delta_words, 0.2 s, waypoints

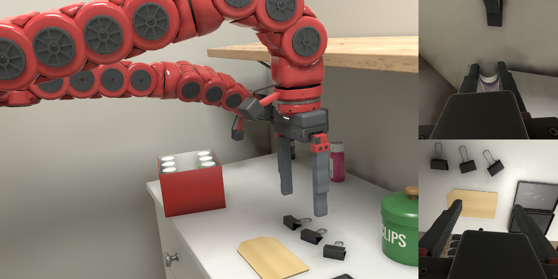R 116 264 570, 0 100 0, 36 0 -93, 80. L 184 285 1066, 67 56 49, 59 0 -81, 28. Camera 376, -3 27 96, 99 11 0

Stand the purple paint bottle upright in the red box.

R right 0 tipaway 0 L near 1 tipaway 0 close 6
